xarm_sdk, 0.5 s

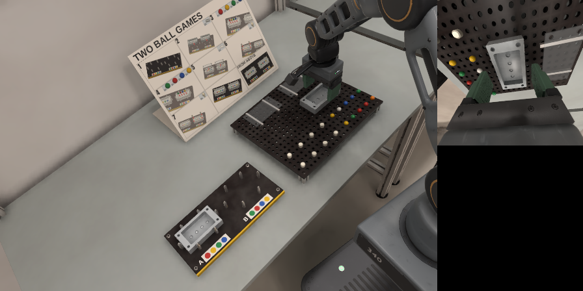R -54 -463 48, -1 0 -100, 13 -99 0, 74. Base. Camera 459 50 751, -19 -59 -78, -83 52 -19
arm.set_servo_cartesian([-54.5, -462.7, 47.6, -179.9, 0.4, 7.7])
arm.set_gripper_position(670)
base.move(0.0, 0.0, 0.0)

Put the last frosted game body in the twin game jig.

arm.set_servo_cartesian([-54.8, -463.8, 23.0, -179.9, 0.5, 7.7])
